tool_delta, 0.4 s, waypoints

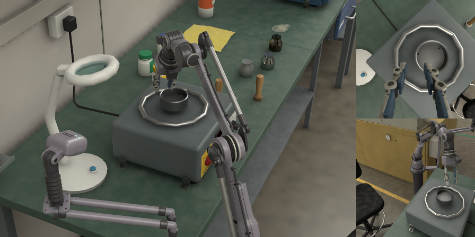R -42 1006 1617, -14 90 41, 95 0 32, 34. Camera 2249, 0 58 82, 100 0 0

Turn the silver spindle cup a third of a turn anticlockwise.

R501502555500500500500
